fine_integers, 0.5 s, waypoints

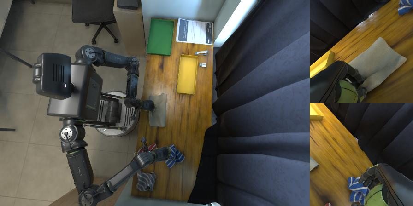R 510 -286 900, -1 0 -100, 97 25 -1, 46, tips 15 16 124, 21 77 125, 4 77 125, -13 78 122, -28 79 109. L 415 -13 764, 8 1 -100, -100 -2 -8, 0, tips 16 -44 121, 21 -57 124, 4 -58 124, -12 -56 122, -28 -58 110. Base. Camera 467 -190 1922, -2 20 -98, 100 8 0
51019,-28600,90043,-19225,-24790,67,4558,1487,1649,12448,2115,7722,12518,366,7691,12512,-1270,7775,12164,-2805,7926,10930,41512,-1321,76358,-21973,21513,-837,0,1606,-4381,12145,2106,-5744,12414,430,-5751,12386,-1243,-5551,12189,-2801,-5754,10959,0,0,0

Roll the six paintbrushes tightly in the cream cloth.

51000,-28602,90053,-19226,-24789,67,4588,1500,1646,12448,2109,7688,12517,369,7698,12508,-1266,7737,12167,-2799,7945,10928,40719,-1378,77114,-20941,20360,-2739,53,1590,-4938,11943,2065,-5303,12321,431,-5601,12393,-1243,-5451,12189,-2797,-5702,10960,19,0,1
